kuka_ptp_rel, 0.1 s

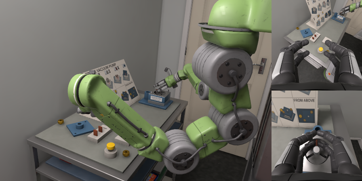R joints 57 -7 59 46 71 -85 51, 523 -557 120, 80 4 -60, 5 -100 0, 0, tips 19 -6 146, 18 7 146, -18 8 146, -18 -10 146. L joints 34 -23 67 89 130 -153 104, 457 201 301, 43 -71 -56, -84 -54 5, 43, tips 18 30 146, 18 -30 147, -18 -30 147, -18 30 147. Torso joints 762. Base. Camera 25 784 644, 41 -84 -36, -89 -46 5

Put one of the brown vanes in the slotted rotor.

R: GRIP(5.8)
R: SET_thumb({thumb_x 0.0, thumb_y -3.6, thumb_z 0.5})
R: SET_index({index_x 0.0, index_y 4.1, index_z 0.6})
R: SET_middle({middle_x 0.0, middle_y 4.1, middle_z 0.5})
R: SET_ring({ring_x 0.0, ring_y -3.5, ring_z 0.5})
L: GRIP(43.6)
